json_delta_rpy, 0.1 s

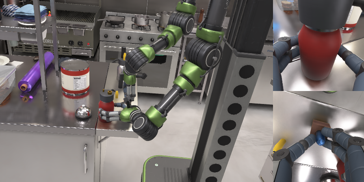R 374 74 47, 0 0 -100, -41 91 0, 8, tips 0 -12 145, 12 14 147, -12 12 146. L 452 199 57, 88 -44 -17, -45 -89 0, 57, tips 0 38 145, 12 -36 146, -12 -36 146. Base. Camera 330 1110 652, 0 -88 -48, -99 -5 9

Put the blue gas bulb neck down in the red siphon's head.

{"right": {"position": {"x": -0.4, "y": -0.1, "z": 2.7}, "grip": 0.00}, "left": {"grip": 0.33}}
